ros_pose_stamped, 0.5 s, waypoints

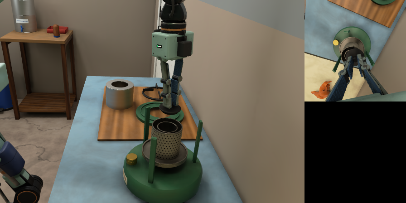R 642 -139 257, 5 -7 -100, 81 58 0, 15. Base. Camera 497 -784 568, 13 89 -44, 99 -11 7
pose: {position: {x: 0.6424, y: -0.1387, z: 0.2570}, orientation: {x: 0.456, y: 0.889, z: -0.018, w: 0.040}}
gripper: {position: 0.0145}
base: {forward: 0.0000, left: 0.0000, turn_left: 0.000}

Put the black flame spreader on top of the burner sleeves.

pose: {position: {x: 0.6355, y: -0.1602, z: 0.2374}, orientation: {x: 0.456, y: 0.889, z: -0.021, w: 0.040}}
gripper: {position: 0.0072}
base: {forward: -0.0002, left: -0.0002, turn_left: 0.000}
